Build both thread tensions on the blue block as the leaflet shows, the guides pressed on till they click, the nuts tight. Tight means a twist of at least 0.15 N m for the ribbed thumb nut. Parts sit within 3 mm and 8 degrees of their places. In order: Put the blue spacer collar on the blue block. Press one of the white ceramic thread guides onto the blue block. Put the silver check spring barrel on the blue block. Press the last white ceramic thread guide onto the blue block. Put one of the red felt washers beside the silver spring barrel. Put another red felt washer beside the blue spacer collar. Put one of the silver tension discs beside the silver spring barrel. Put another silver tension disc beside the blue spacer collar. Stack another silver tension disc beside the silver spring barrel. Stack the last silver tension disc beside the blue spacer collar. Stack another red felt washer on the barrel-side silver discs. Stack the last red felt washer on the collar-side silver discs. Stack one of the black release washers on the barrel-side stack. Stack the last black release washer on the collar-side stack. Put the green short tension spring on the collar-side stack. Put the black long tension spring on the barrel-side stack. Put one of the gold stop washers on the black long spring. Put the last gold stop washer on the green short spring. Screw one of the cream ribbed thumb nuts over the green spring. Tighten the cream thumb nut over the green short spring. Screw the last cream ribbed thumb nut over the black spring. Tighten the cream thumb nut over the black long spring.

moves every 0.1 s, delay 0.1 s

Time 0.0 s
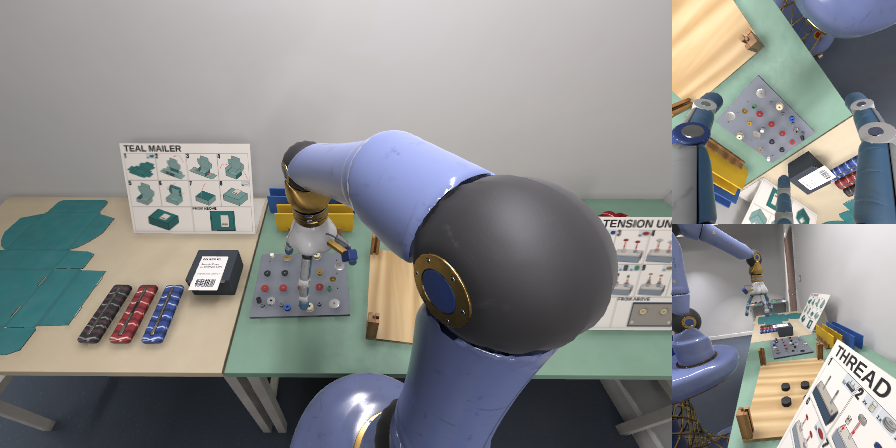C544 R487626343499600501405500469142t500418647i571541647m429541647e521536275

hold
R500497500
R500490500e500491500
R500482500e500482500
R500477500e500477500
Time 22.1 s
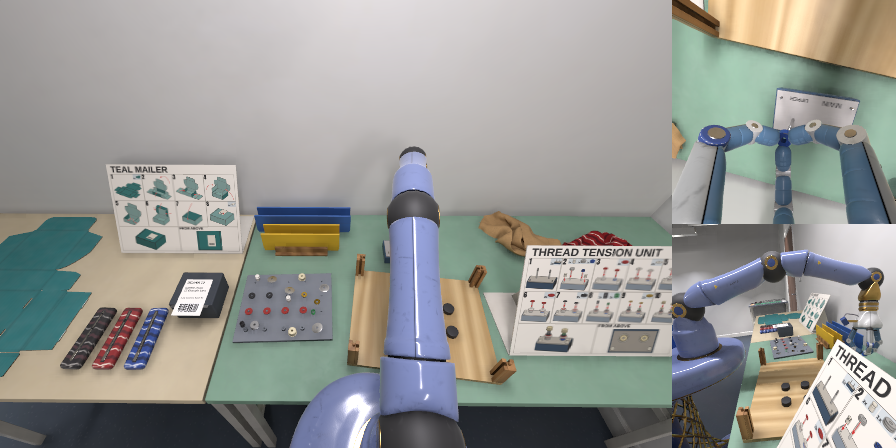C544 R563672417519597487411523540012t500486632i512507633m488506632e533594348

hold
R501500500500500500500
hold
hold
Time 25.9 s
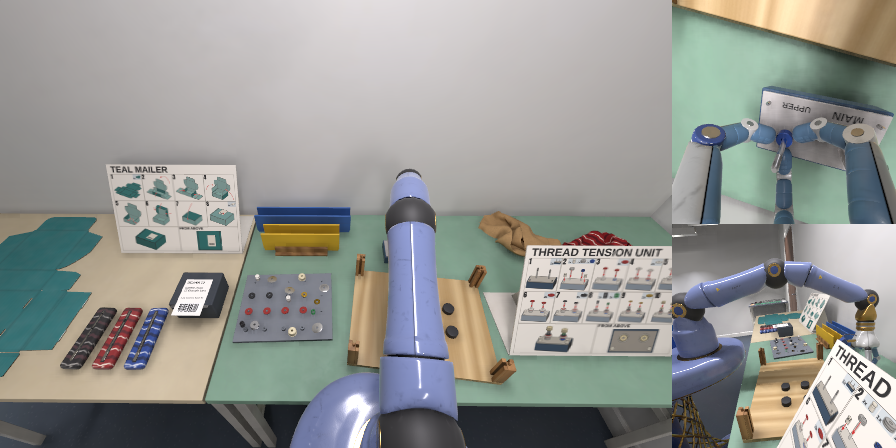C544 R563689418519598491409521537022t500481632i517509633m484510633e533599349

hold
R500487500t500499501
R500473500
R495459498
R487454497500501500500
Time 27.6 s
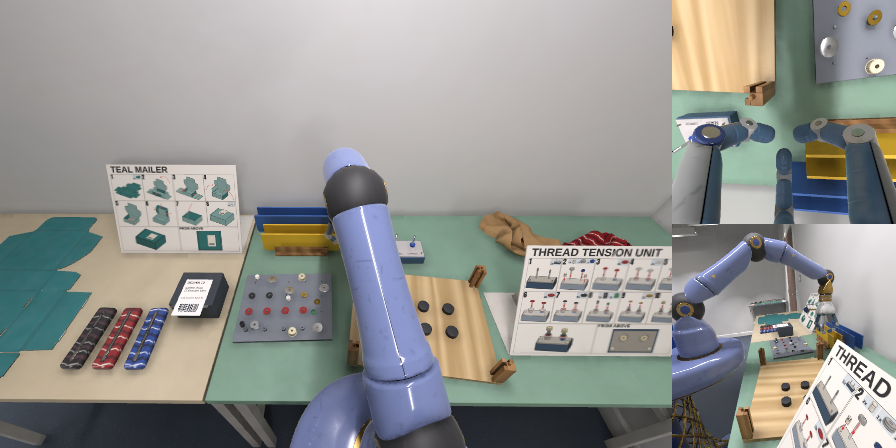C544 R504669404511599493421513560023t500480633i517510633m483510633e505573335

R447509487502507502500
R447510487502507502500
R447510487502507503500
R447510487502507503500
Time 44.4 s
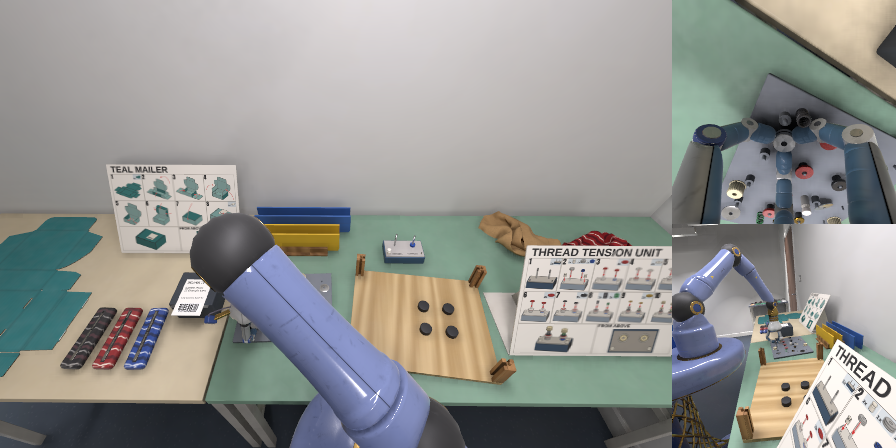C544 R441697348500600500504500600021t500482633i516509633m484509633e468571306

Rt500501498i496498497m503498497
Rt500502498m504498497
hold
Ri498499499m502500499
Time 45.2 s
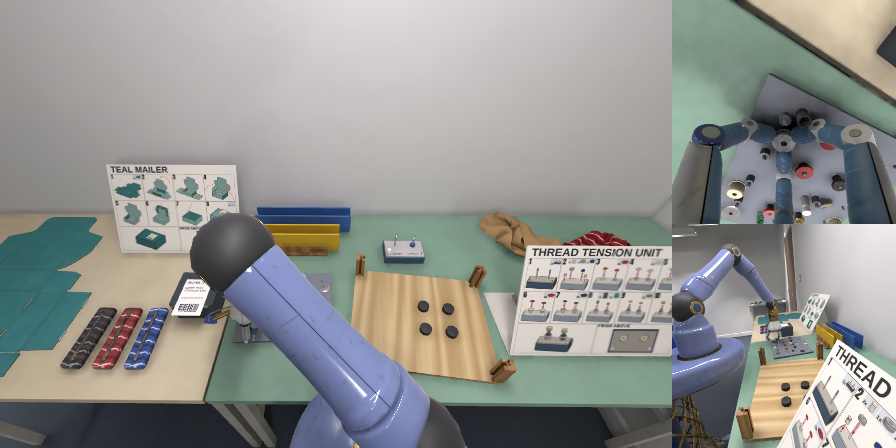C544 R441697348500600500504500600020t500481632i515509632m485509632e468571306

R500496500
R501491500t500502499
R502485500e503491493
R504480503e506489492
R514476510500499500500i497498498e513485497
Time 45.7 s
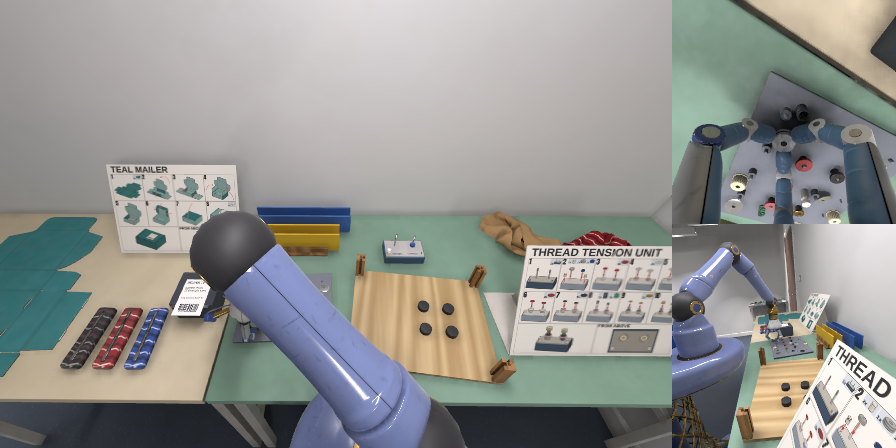C544 R441695348500600500504500600020t500481632i515509632m485508632e469568305

R527474517
R537475524500499500500
R541478527499499500500
R543481528499499500500
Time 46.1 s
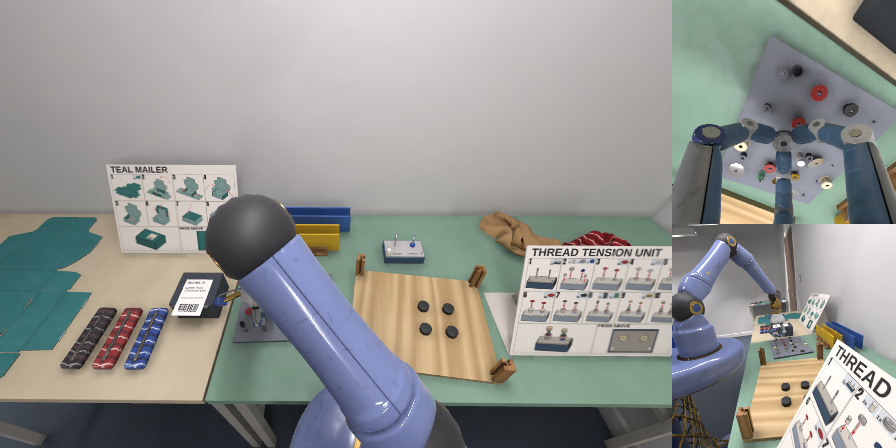C544 R449685353500600500503500600020t500481632i515509632m485508632e476561305

R543483528500499500500m503499499
R544484529
R545486529500499499500
R545487530500498500500
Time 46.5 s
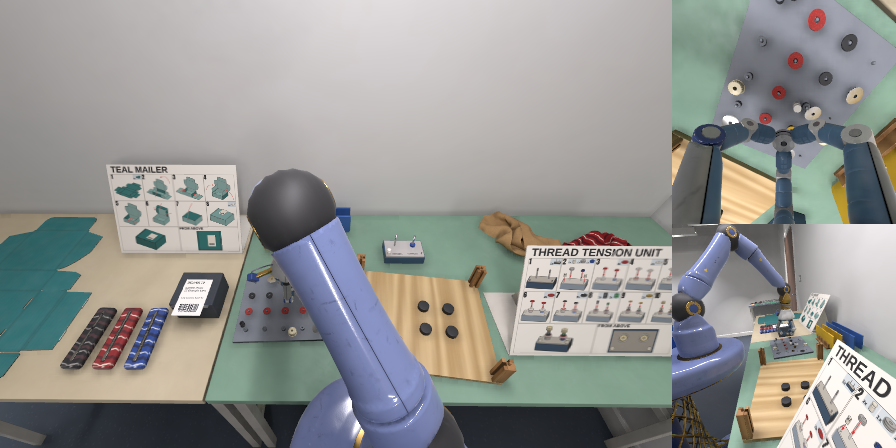C544 R467677365499600500501500600020t500481632i515508632m485508632e487557311

R545488529
R545488530500499500500
R545490529
R545491530500499500500
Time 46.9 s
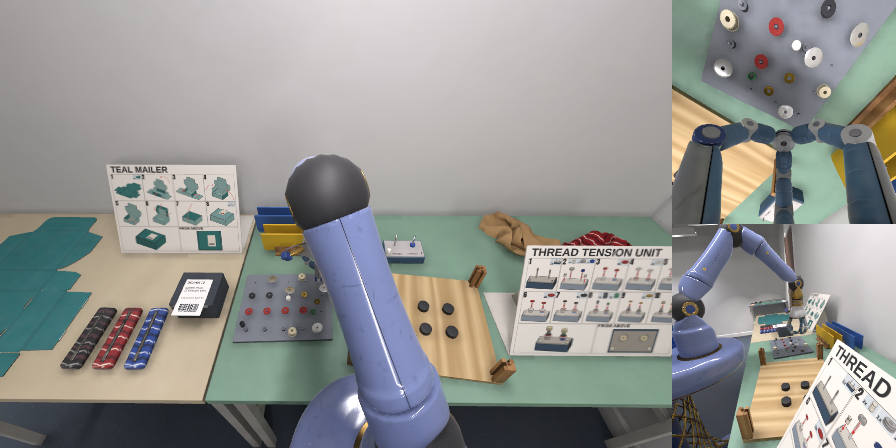C544 R488671379499600500499500600020t500481632i515508632m485508632e497557317

R545491530500499500500
R545492530500499500500
R545493530500499500500e517512518
R546494530500499500500
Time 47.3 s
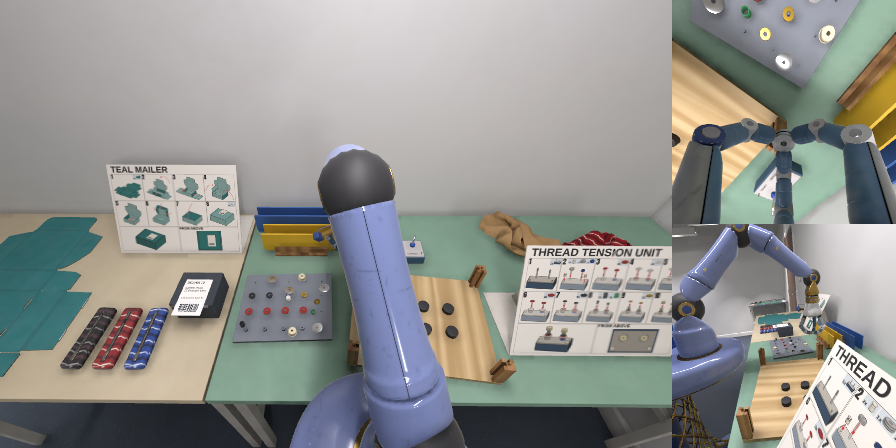C544 R505667390499600500498500600020t500481632i515508632m485508632e505560324

R546495530
R546496530501499500500
R545497530501498500500i497498498m503498498
R544499529t500502498
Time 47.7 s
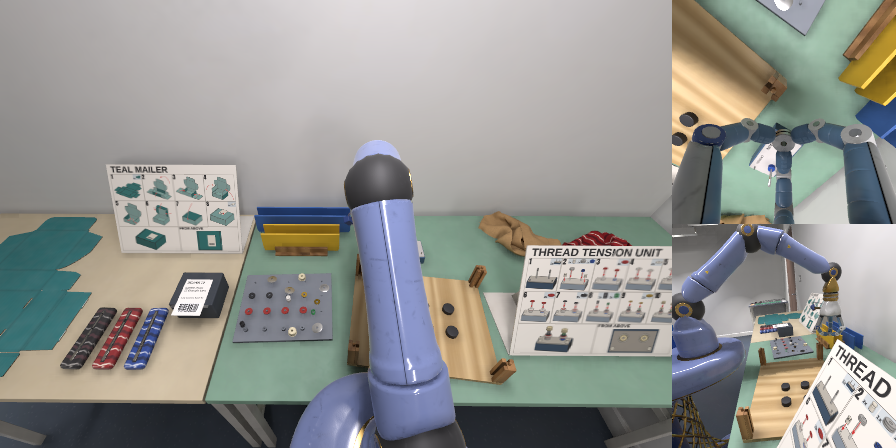C544 R524665403499600499496501600020t500481632i515508632m485508632e514567333

R543502528
R535505523501499500500
R525507516
R513509508501499500500t500502499
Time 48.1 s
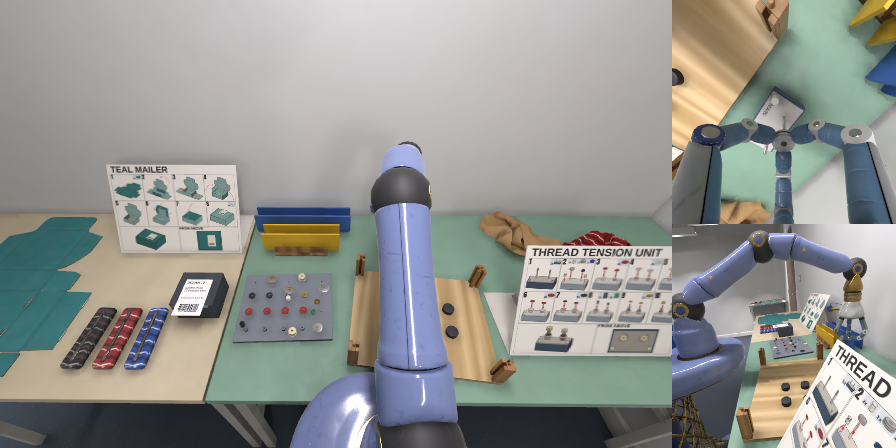C544 R543665415499600499494501600020t500481632i515508632m485508632e525578341

R504510503t500501500i498498499m502499499
hold
R499502500
hold
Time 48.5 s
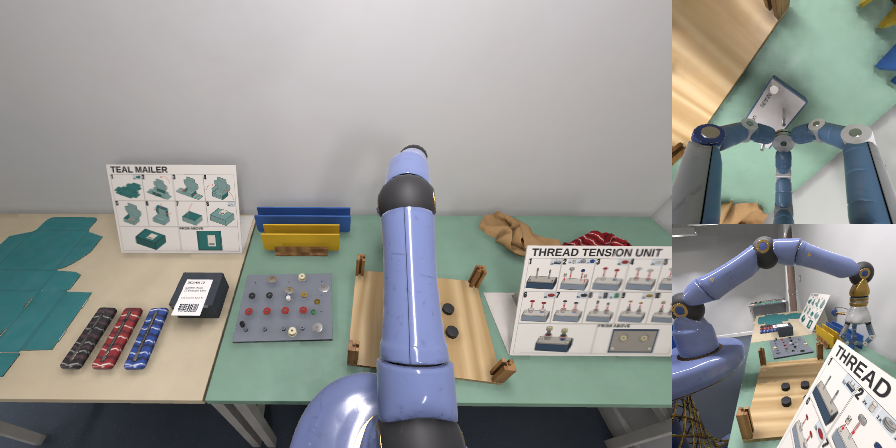C544 R548669418498600499493500600020t500481632i516508632m485508632e528582343

hold
hold
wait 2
R499509499
R498517498
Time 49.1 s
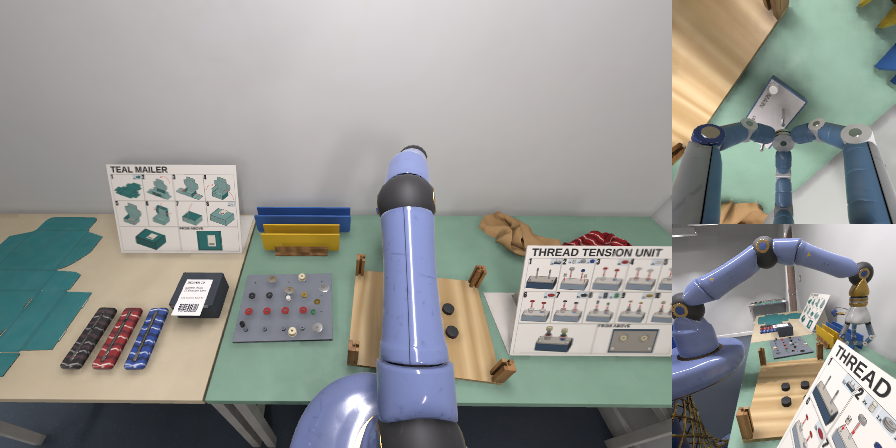C544 R548669418498600500493500600020t500481632i516508632m485508632e527582343

R499517499
R501510500
R502506501
R502504501
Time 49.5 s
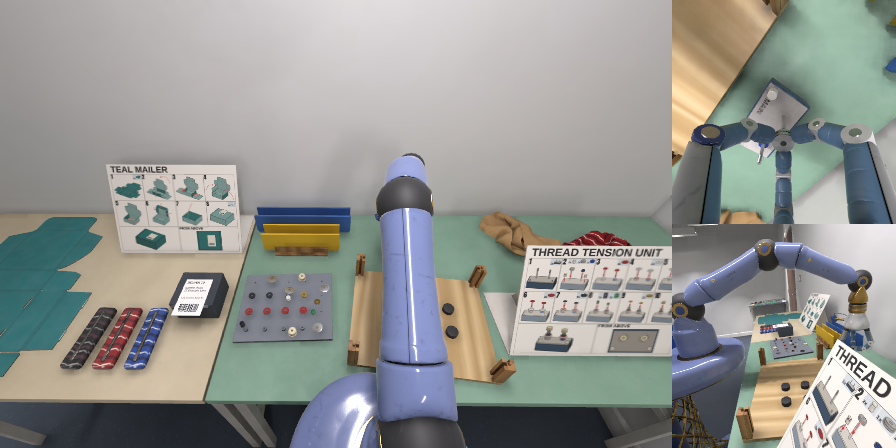C544 R547675417498600500493500600020t500481632i516508632m485508632e527584344

R501503501
R501502500
R500501500
hold
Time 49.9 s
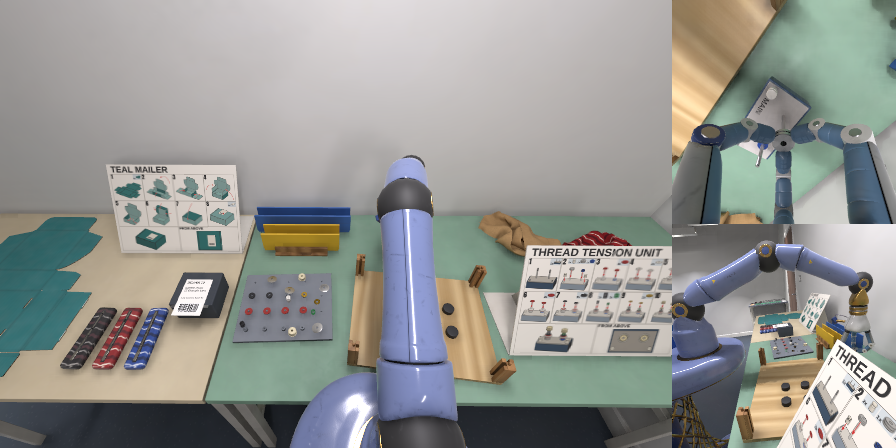C544 R548676418498600500493500600020t500481632i516508632m485508632e528586345

hold
hold
R500505500
R500511500
R500518499
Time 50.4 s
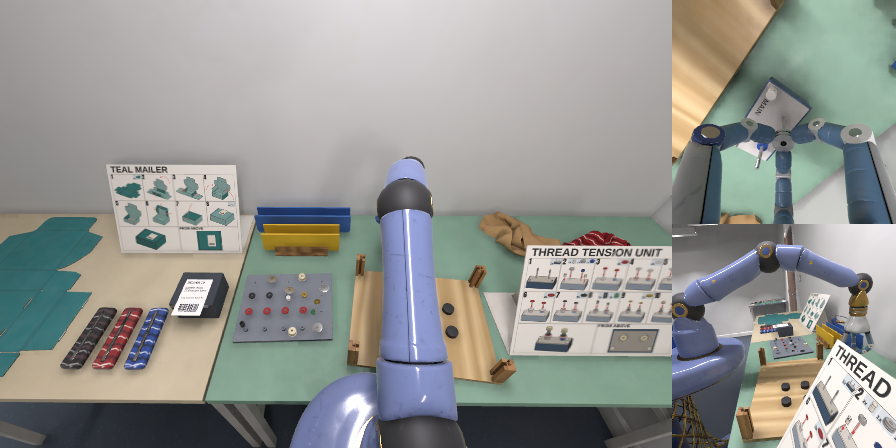C544 R548677418498600500493500600020t500481632i516508632m485508632e528586345

R500521499
R500520500
R500517500500499500500
R500512500
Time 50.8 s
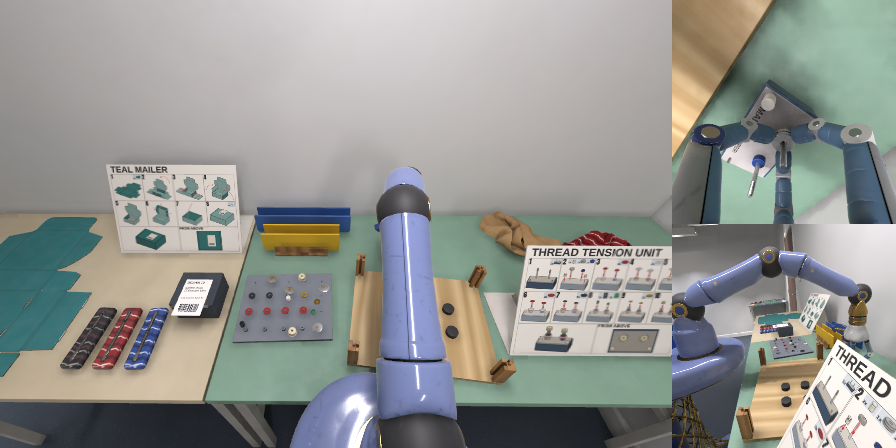C544 R548686418498600500493500600020t500481632i516508632m485508632e528590347

R500508500i498499499m501500499
R500504500t500501500i499500500m501500500
Rt500499500i501500500m499500500
Rt500498500i501500500m499501500
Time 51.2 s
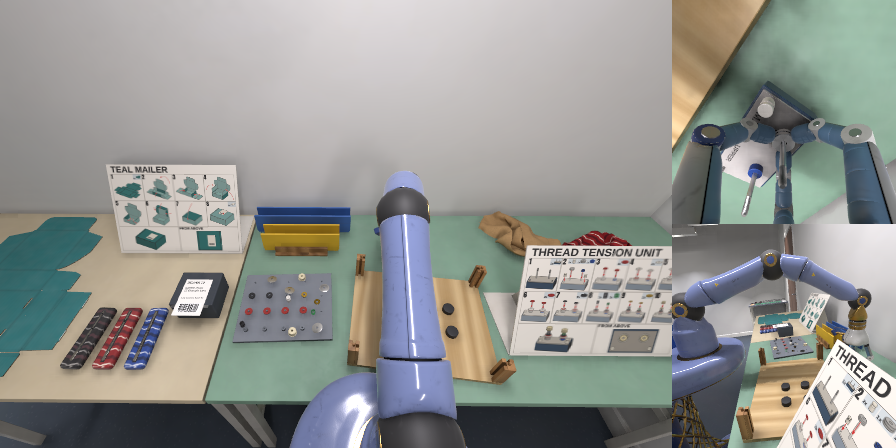C544 R548690418498600500492500600021t500481632i516508633m485508632e528592347

Rt500498500i502501500m498501500
Rt500497500i502501500m498501500
Rt500498500i503502500m497502500
Rt500499500
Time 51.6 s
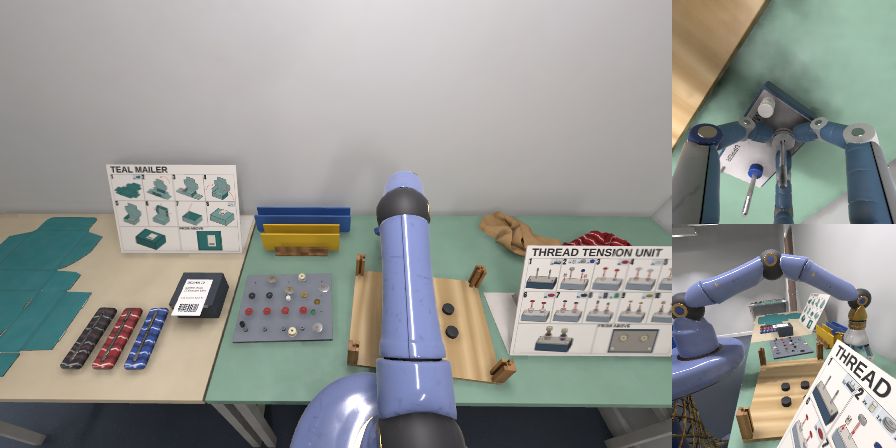C544 R548689418498600500492500600026t500478632i518509633m483509632e528592347

hold
Ri500501500
Ri500501500
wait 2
R500487500t500505500i495497500m504498500
R499474500
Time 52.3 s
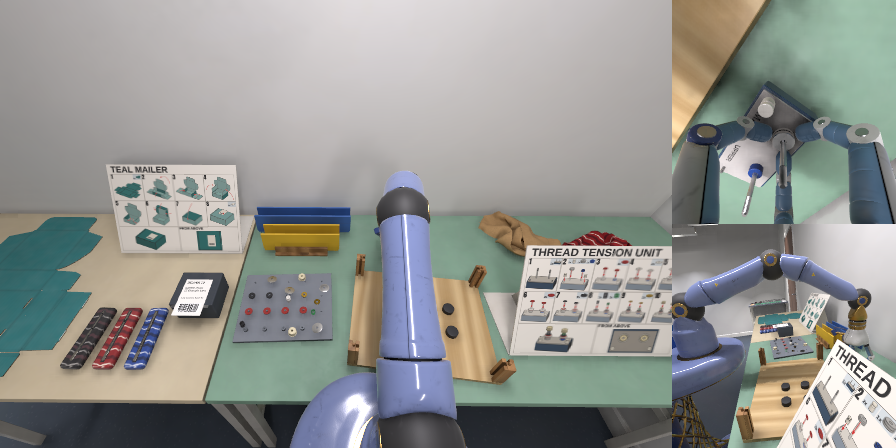C544 R548689418498600500492500600029t500477632i519511633m481511632e528592347

R497460499t500505500i496498500m504498500
R493454498t500501499i497499498m503499499
R479457495500499500500t500501500i499500500m501499500
R465467491499498499500i498499499m502499499e476475487
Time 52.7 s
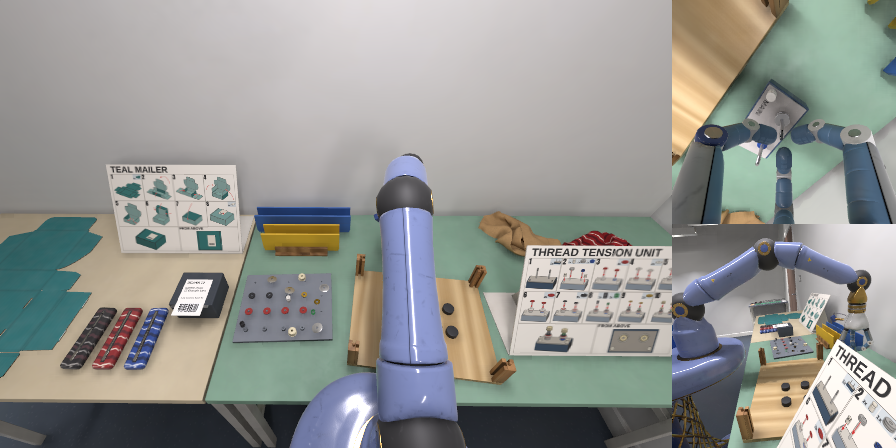C544 R545672417498600500492500600018t500483632i514509632m485509632e527584344

R455480487499497499500t500502499i496497498m504498498e471478486
R451491484499497500500t500500501i501500500m500500501e471481485
R450499481500497500500i502501501
R450503480500496500500t500499501
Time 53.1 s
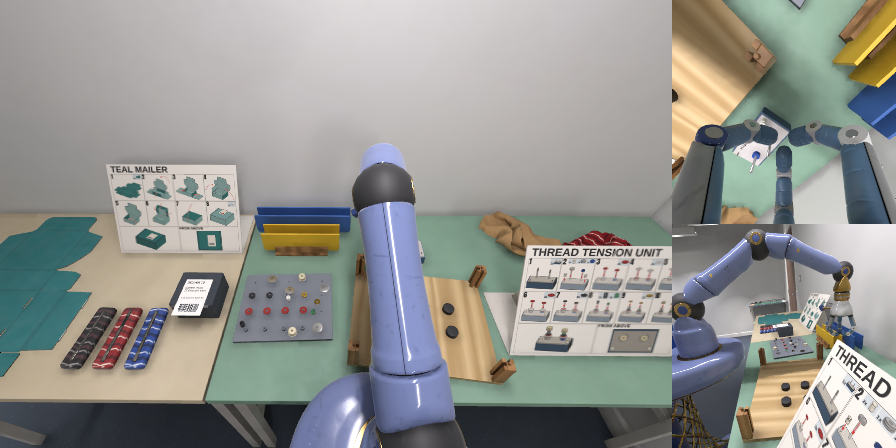C544 R529665412499600500489500599014t500484632i512507631m487507631e516574338

R451507478499496500500
R453509476499497500500
R454510475500497500500
R454510474500496500500
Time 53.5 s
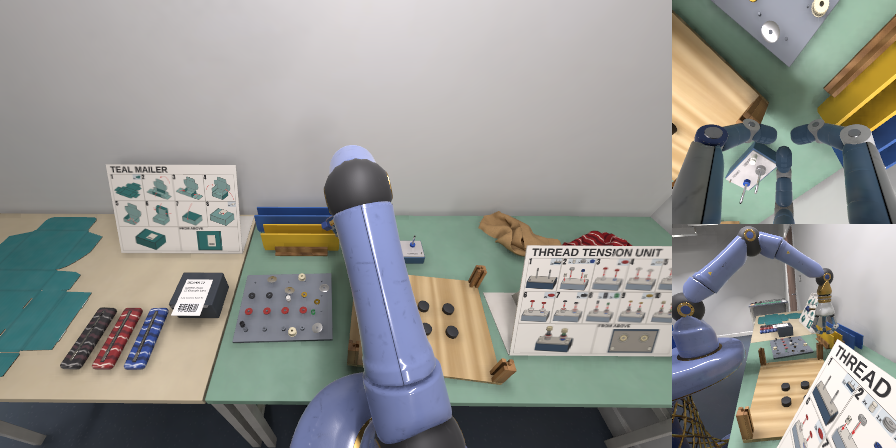C544 R506668402500600500483500599018t500483633i515508632m486508633e506568331

R455512472500496500500
R456513471500497500500
R458513470500497500500
R459513469499497500500
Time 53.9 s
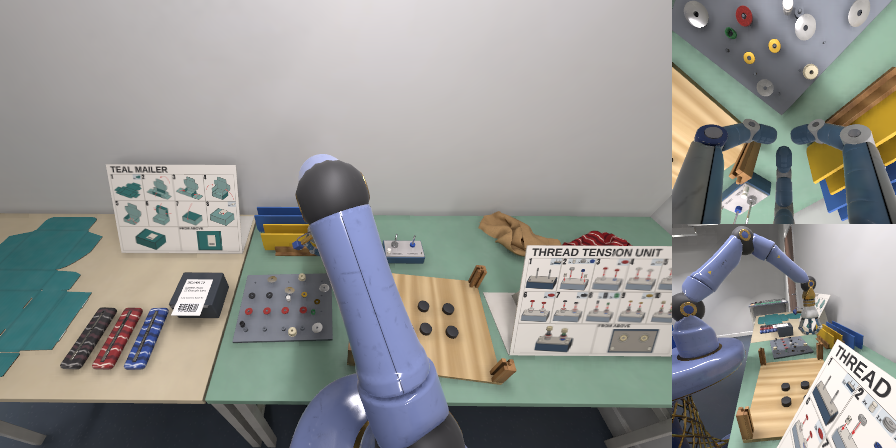C544 R487674390500600500478499598018t500483633i515508632m486508633e497564325

R460514467499496500500
R461515466500496500500
R466515467500497500500
R471515471500497500500
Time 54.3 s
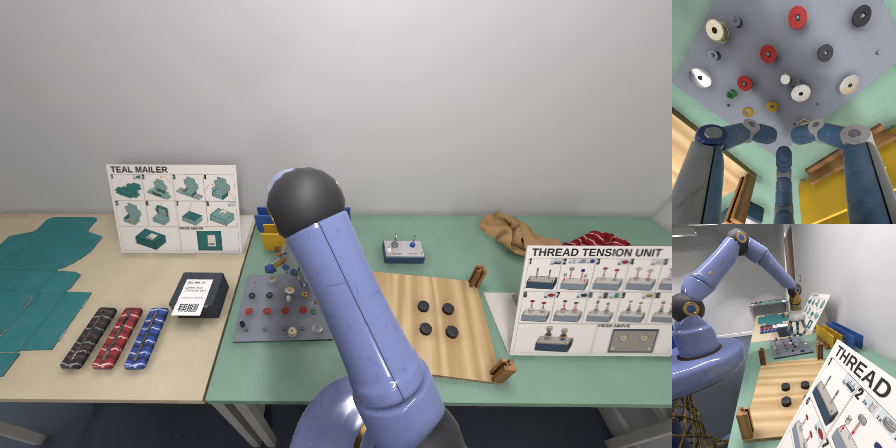C544 R470680377500600500473500596018t500483633i515508632m486508633e489563319

R479514478500497500500
R487511486
R495506493499499500500
R498502498
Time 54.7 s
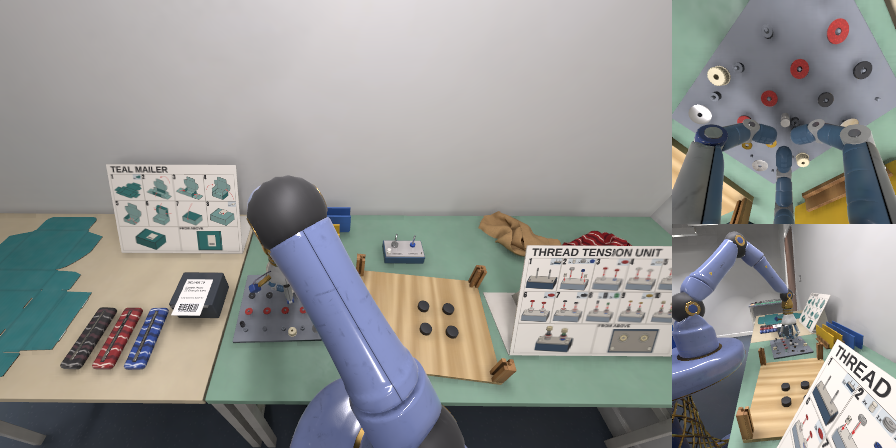C544 R463685368500600500470500595018t500483633i515508632m486508633e483564316

hold
R500500500
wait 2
R500508501
R501517502
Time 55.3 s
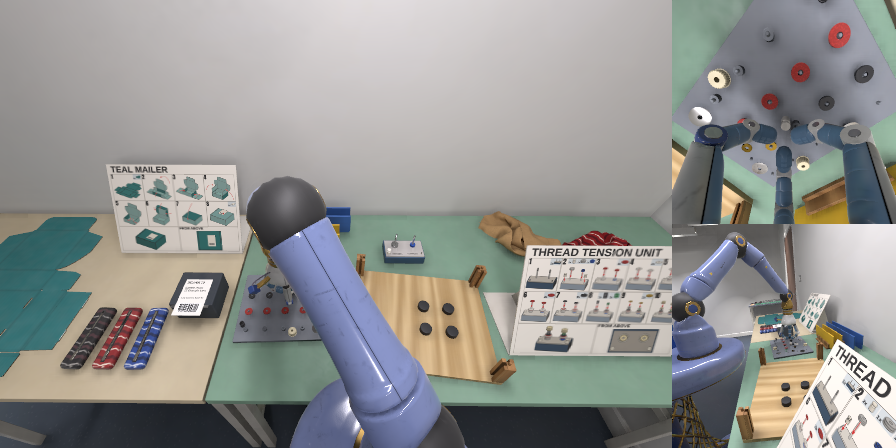C544 R462686368500600499470501595018t500483633i515508632m486508633e483564316

R501517501
R500511500
R500509499
R500511500
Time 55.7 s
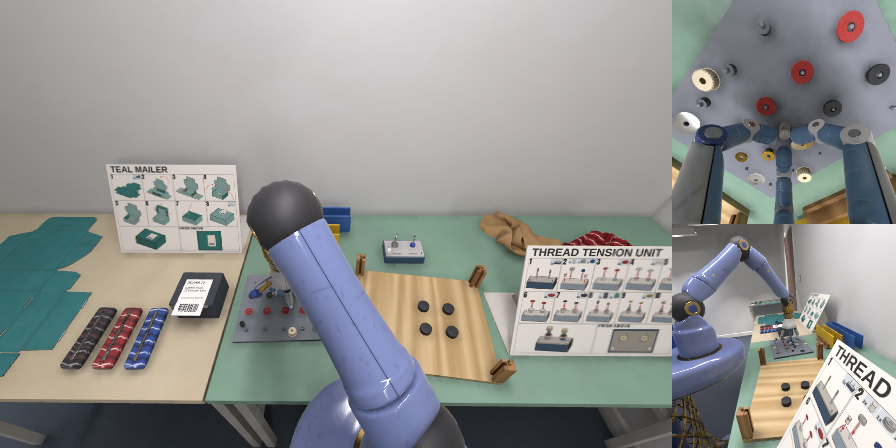C544 R462692369500600499470501595018t500483633i515508632m486508633e482568319

R500510500
R500507500
hold
R501501500
